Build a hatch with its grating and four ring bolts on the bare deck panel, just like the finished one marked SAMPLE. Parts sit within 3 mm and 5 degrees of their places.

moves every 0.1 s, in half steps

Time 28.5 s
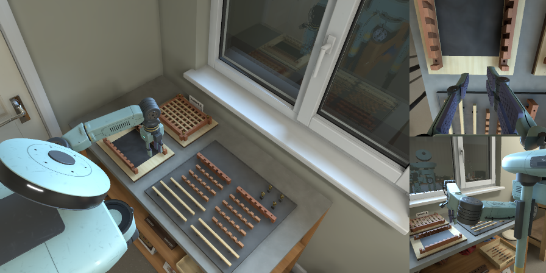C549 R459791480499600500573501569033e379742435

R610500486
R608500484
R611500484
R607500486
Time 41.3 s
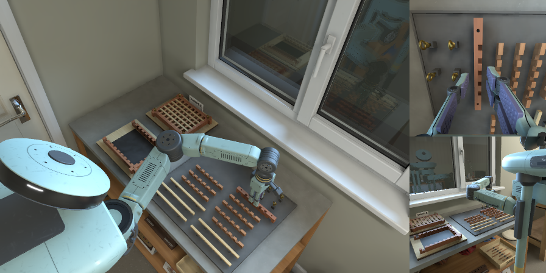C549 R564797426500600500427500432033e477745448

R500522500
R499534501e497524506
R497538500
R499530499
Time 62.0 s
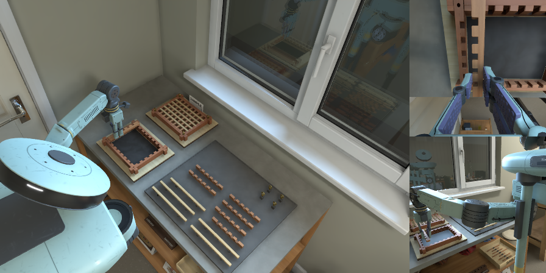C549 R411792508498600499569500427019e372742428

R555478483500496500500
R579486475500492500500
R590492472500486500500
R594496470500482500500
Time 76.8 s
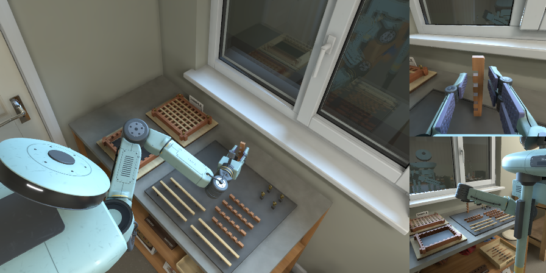C549 R549782474546519587589500454038e444738456

R497500494
R492498485
R487490474499500501500
R482482464494500503500
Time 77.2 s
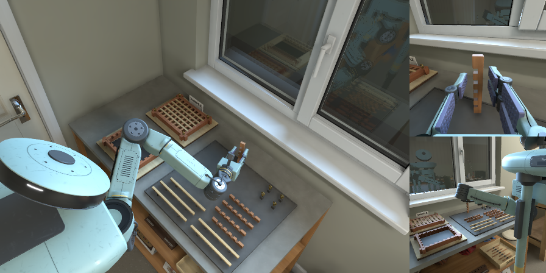C549 R547781471546520587589500453038e444737456

R482472469486500509500e483468492
R493462487476500513500e476460488
R500454500469500515500e470472491
R503454503468500516500e476498499
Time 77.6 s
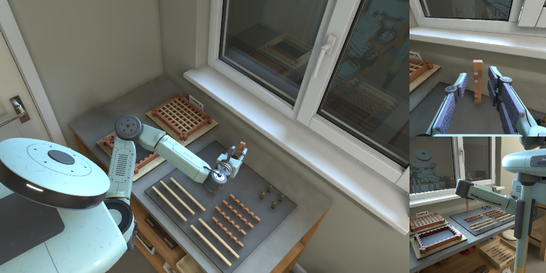C549 R545774467543536582588500453038e439731454

R502454504468500516500e484506502
R503454506468500516500
R503456506469502518500
R504466507474506519500
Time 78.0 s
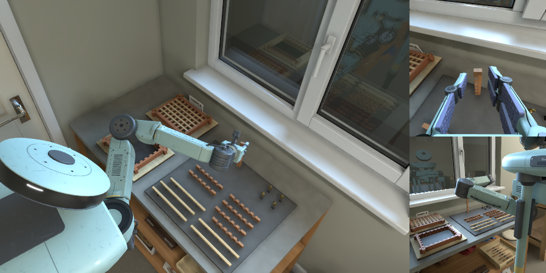C549 R546764468538559571588501453038e437730454

R506478508475514521500
R506490508478520520500
R506496511481522520500
R506498511482524522500
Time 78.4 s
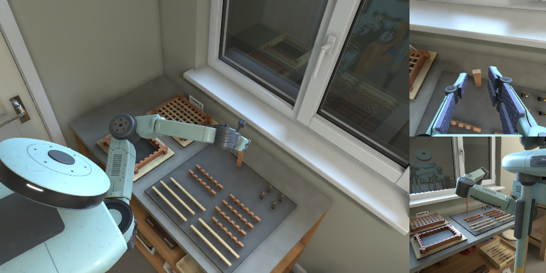C549 R547761470535575556581505442038e438729453

R506498511482524522500
R507498510484522520500
R506498511484522520500
R505498513482522522500
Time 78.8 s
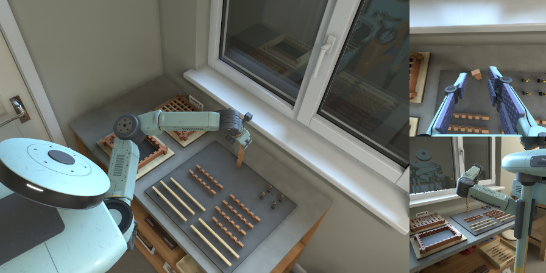C549 R548761472531585542571508430038e442730454

R505498513482522522500
R505498510482522522500
R505498510482522522500
R506496511482524522500
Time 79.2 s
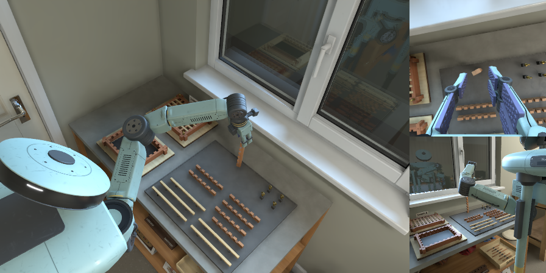C549 R549760474521595523555508417038e451730453

R506496511484524520500
R506496511484522520500e558488483
R505498510484522520500
R505496510484524520500
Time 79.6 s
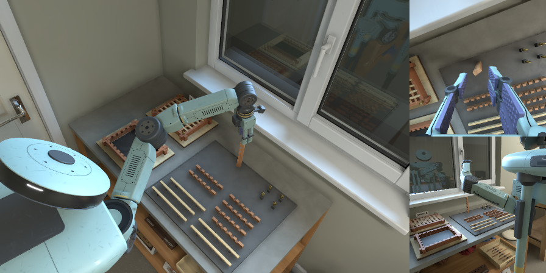C549 R550760476510599509541504409038e463729449

R503500508486528517500
R503504506493530510500
R501506501499534504500
R500508500501536501500
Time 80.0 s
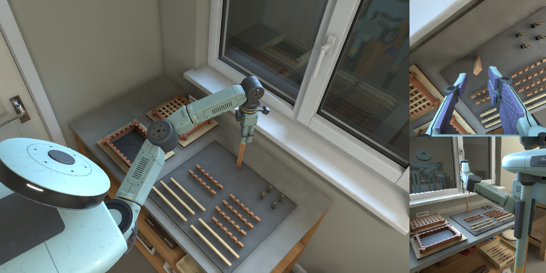C549 R551760478501600500520499402038e471729446

R500508500501536501500
R500508503500536500500
R501508501500536500500
R500508500500536500500
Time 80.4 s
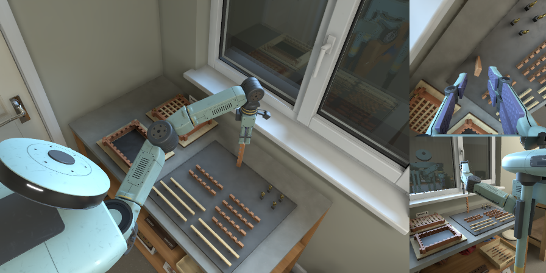C549 R551762478500600500490500400038e471731447

R500508500500534500500
R500508500500534500500
R500508500500532500500
R500506500500530500500
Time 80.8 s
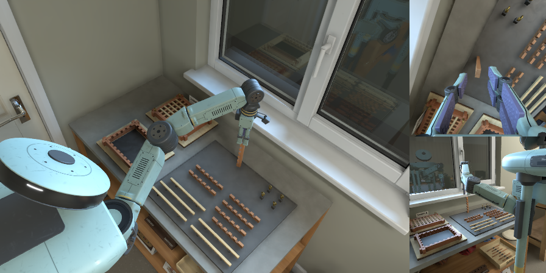C549 R551763478500600500469500405038e471732448

R500504500500524500500
R500504500500516500500
R500502500500508500500
hold
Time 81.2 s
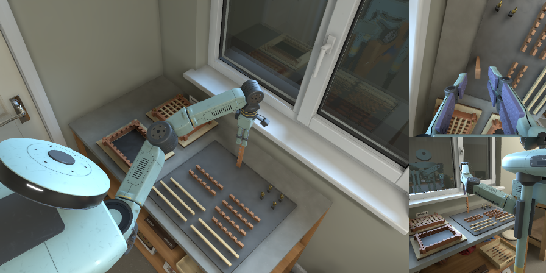C549 R551764478500600500454500411038e471732448

R500500500
hold
hold
R500514500
R499530499500502500500
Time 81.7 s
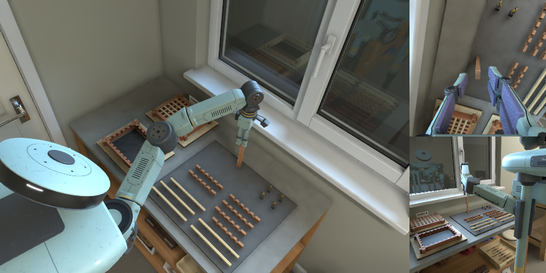C549 R551765478500600500454500411038e471733448

R499538499
R500534500
R500520500
hold
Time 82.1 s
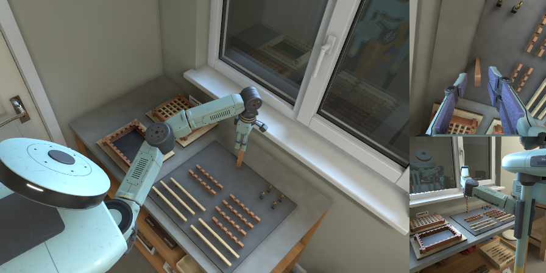C549 R551772478500600500453500412038e469736450

hold
R500500500500500500462
R500500500
hold
hold
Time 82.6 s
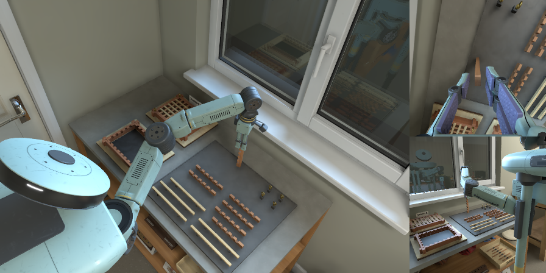C549 R551772478500600500453500412026e468736450

hold
hold
hold
hold
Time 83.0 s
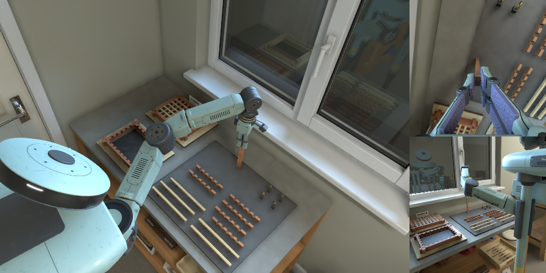C549 R551772478500600500453500412010e469736450

hold
R500498500
R500498500500498500500
R500498500500484500500
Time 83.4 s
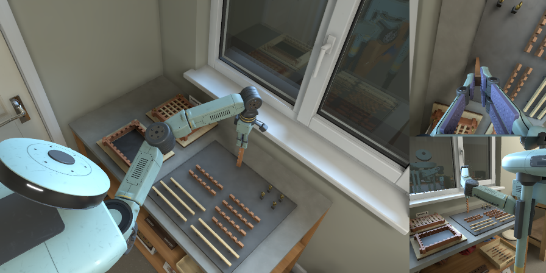C549 R551771478500600500455500411009e469736450

R500498500500470500500
R500500500500462500500
R500500500500460500500
R500500500500462500500
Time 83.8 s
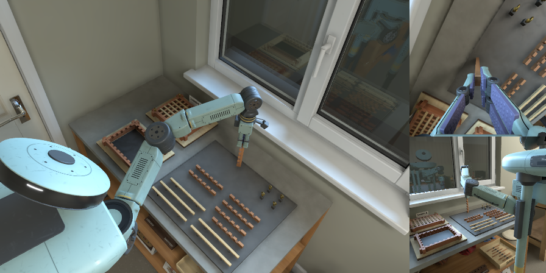C549 R551771478500600500481500402009e469735450

R500500500500462500500
R500500500500462500500
R500500500500460500500
R500500500500462500500
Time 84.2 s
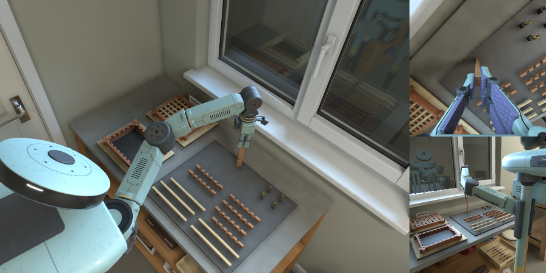C549 R551771478500600500505500400009e468735450

R500500500500460500500
R500500500500462500500
R500500500500462500500
R500500500501462499500
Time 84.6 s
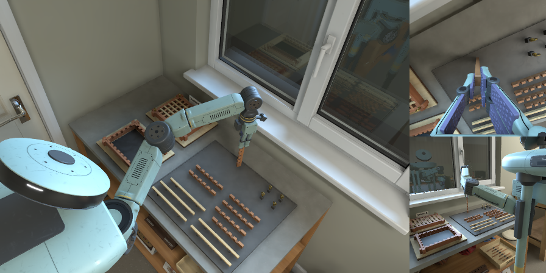C549 R551771478500600500537500407009e468734450

R500500500501460499500
R500500500500462500500
R500500500499462501500
R500500500500462500500
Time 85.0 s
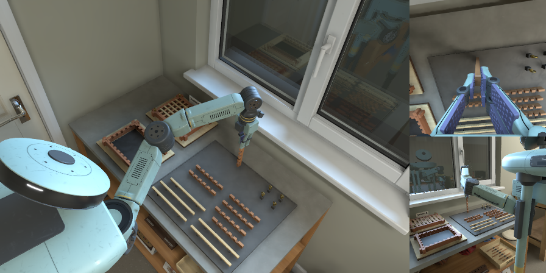C549 R551771478500600500561500421009e468734449

R500498500500462500500
R500498500500462500500
R500500500500462500500
R500502500500460500500
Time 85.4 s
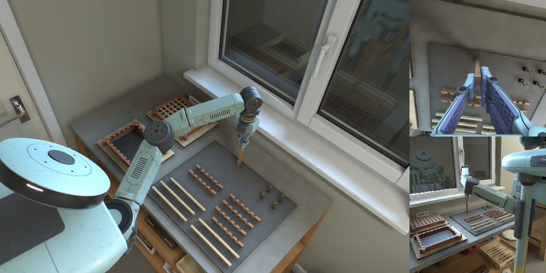C549 R551771478500600500581500441009e468733449

R500500500500464500500
R500500500500476500500
R500502500
hold
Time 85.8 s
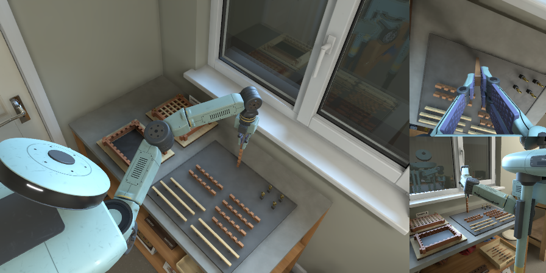C549 R551772478500600500589500454009e468733449

R500502500500500500516
hold
hold
hold
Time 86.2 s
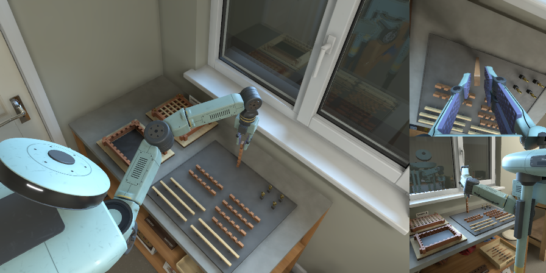C549 R551772478500600500589500454026e468733449

hold
hold
hold
hold
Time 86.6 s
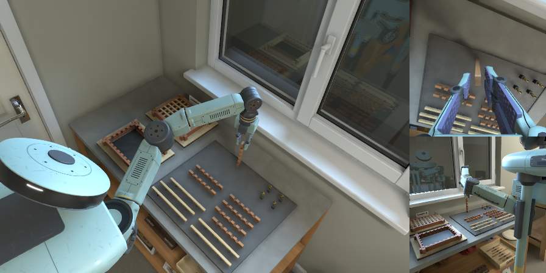C549 R551772478500600500589500454026e468733449

hold
hold
R500488500
R500476500
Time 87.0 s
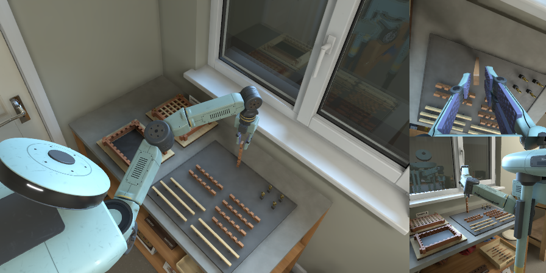C549 R551770478500600500589500454026e468732449

R500460497501502499500
R500452497506500497500
R497462494517500491500
R493480490526500487500
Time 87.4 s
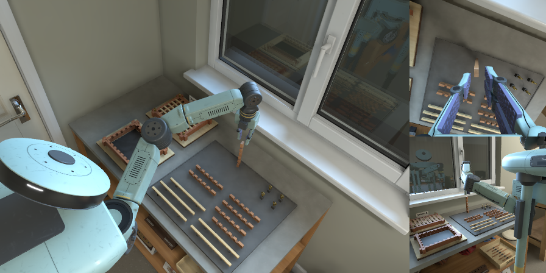C549 R551763477503600506588500453026e466728448

R491494489531500485500
R494500486529500484500e437492512
R494502486531500482500e442496512
R492502485532500484500e445504511
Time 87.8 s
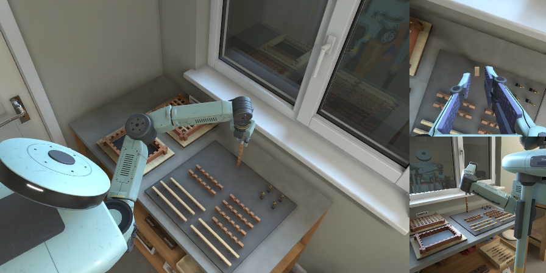C549 R549762474516594531589500454026e452725451

R491500486531500485500e458514513
R494500486529500484500e464526515
R494500489529500484500e468528514
R494500486531500485500e471516508
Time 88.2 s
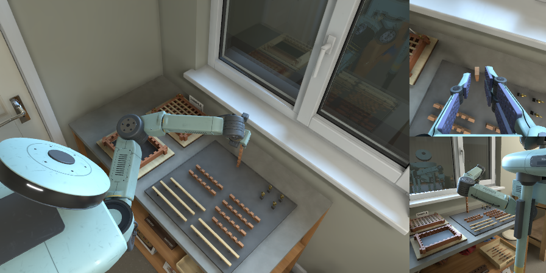C549 R547762471527582551589500454026e444729453

R492500485532500484500
R494500486532500484500
R493514487531500485500
R493528490529500484500
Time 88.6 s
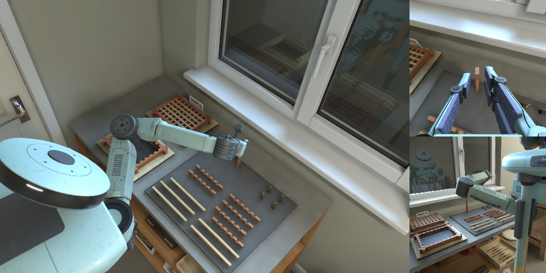C549 R546764468535564568589500454026e438729454

R496546493529500484500
R497560494531500485500
R497566494531500485500
R498564493529500484500
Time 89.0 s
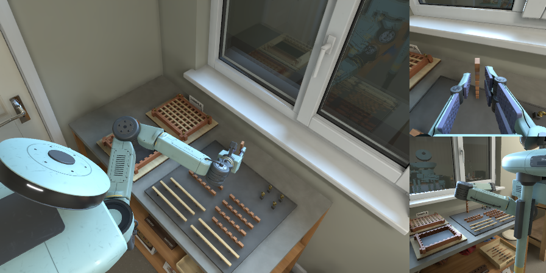C549 R545774467541546579589500454026e438734455

R497558494526500487500e523516505
R497548494522500488500e526508502
R497534497517500491500
R500522497510500495500
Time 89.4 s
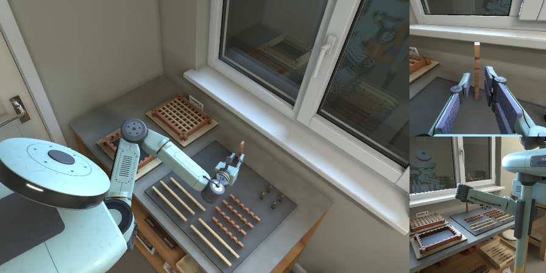C549 R544785466545527585589500453026e443738456

R500512500504500498500
hold
hold
hold
R503502508
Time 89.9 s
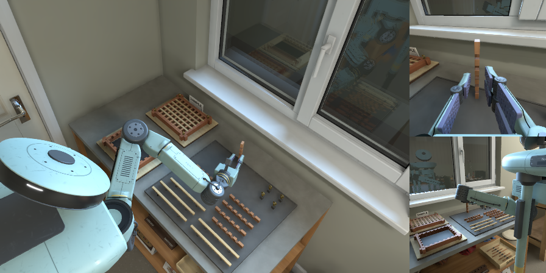C549 R545786466545526585588500453026e443739456

R508504518
R512506525
R514508529
R513508526
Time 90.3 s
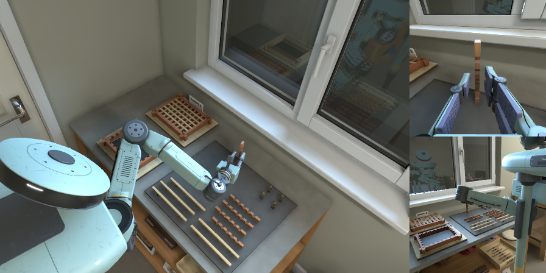C549 R547787471545526585589500453026e443740457

R511506524
R506504511
hold
hold
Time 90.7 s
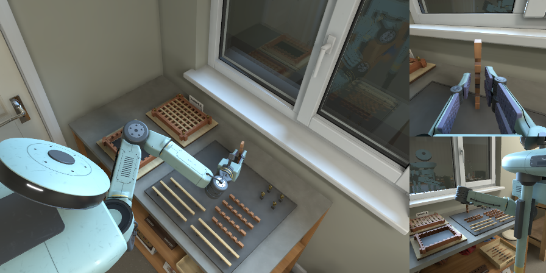C549 R548788474545526585589500453026e443741457

R500500500501500501474
hold
hold
hold
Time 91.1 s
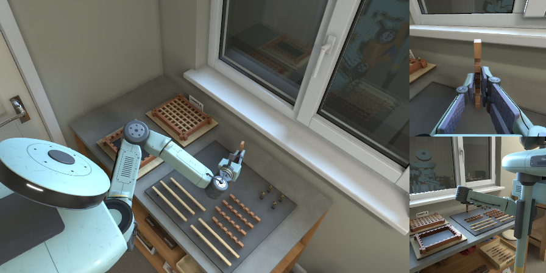C549 R548788474545526586589501453010e444741457

hold
hold
hold
hold
R500494500
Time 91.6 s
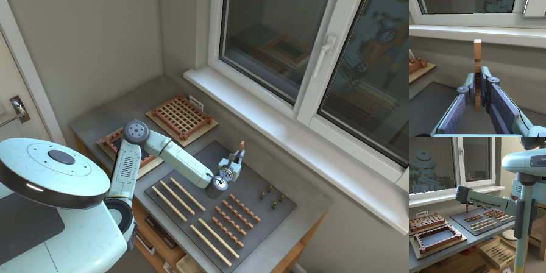C549 R548788474545526586589501453009e444741457

R500484500
R500468500e494476495
R500450500e491466492
R493436502497500500500e477460489
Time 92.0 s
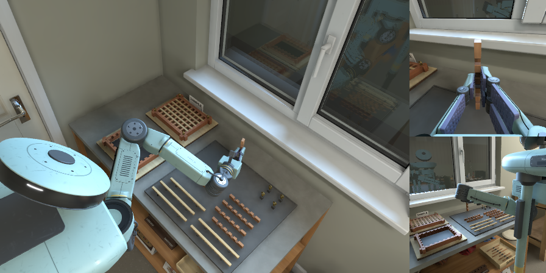C549 R548782474545526586588501453009e443737456

R480428506494500503500e457454487
R461442515490502507500e433462486
R437470523482504513500e406500494
R420496529478506518500e389514492
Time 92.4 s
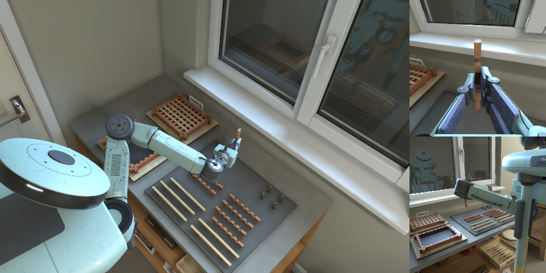C549 R540770476544535583588502452009e429731454

R413506534475506518500
R415508532475504518500
R416508531475504518500e412510474
R412508532475504521500e414526477
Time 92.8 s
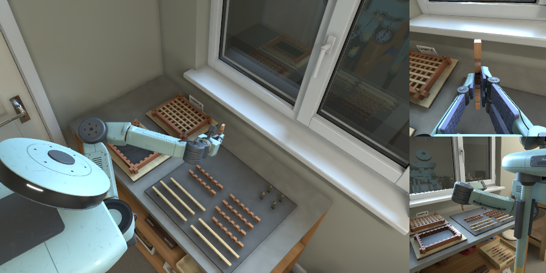C549 R522772483541555573586504448009e407732449

R413508531475506521500e426520474
R413510531475504521500
R416508531475504518500
R417508529475504518500
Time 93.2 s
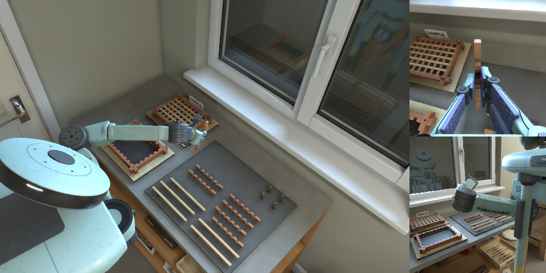C549 R504773489535572560583506444009e393735443

R415508529474504519500
R413508531475504521500
R413508531475506521500
R413508531475506521500
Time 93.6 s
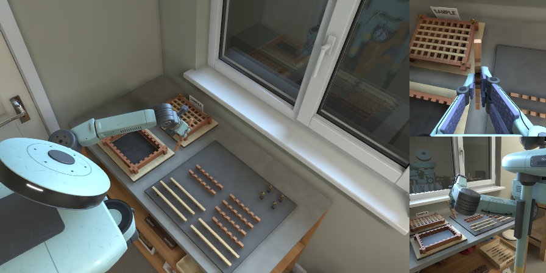C549 R488775495527585546580507440009e386735438

R415508529476504519500
R417508529476504519500
R415508529475504521500
R412506529475504521500
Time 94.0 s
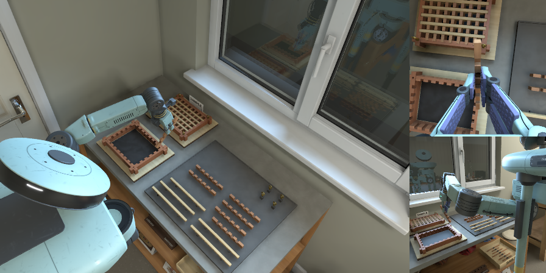C549 R470777501516594529577506436009e384735437

R410506531475504521500
R415508529475504521500
R417508529475506521500
R416506531476506519500e526486513
